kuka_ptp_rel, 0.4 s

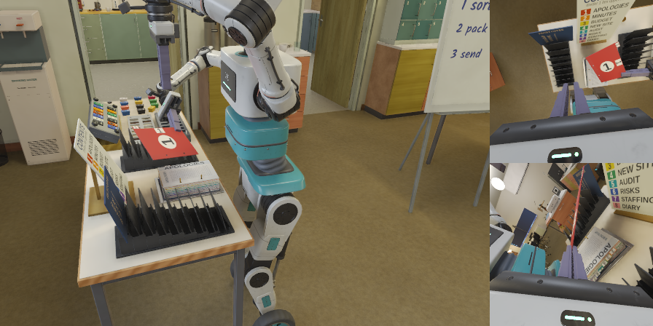R joints 54 82 -79 119 -28 53 -33, 315 -141 999, -8 94 -34, 45 -27 -85, 1. L joints 150 31 -111 94 -40 101 -118, 361 146 1267, 0 0 -100, 6 -100 0, 14. Torso joints 399. Base. Camera 425 1107 1540, -26 -83 -49, -96 29 3

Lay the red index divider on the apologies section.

R: PTP_REL {A1 -14.10, A2 2.46, A3 -5.43, A4 8.22, A5 18.04, A6 -14.10, A7 -18.50}
R: GRIP(0.4)
L: PTP_REL {A1 -0.05, A2 -0.03, A3 -0.02, A4 -0.07, A5 -0.02, A6 0.00, A7 -0.04}
